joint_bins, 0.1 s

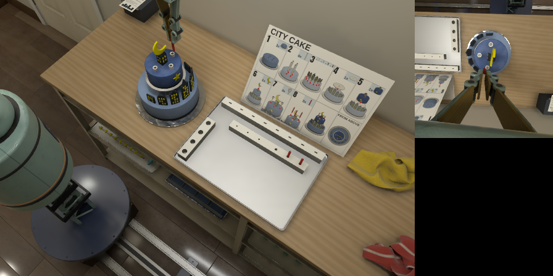R joints 26 23 123 -2 33 162, 569 -275 302, 0 -3 -100, 11 99 -3, 7. Torso joints 220. Base. Camera 18 -824 1044, 37 30 -88, 58 -81 -3

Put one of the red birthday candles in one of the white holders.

127 128 129 128 127 129 10 128 128 128 128
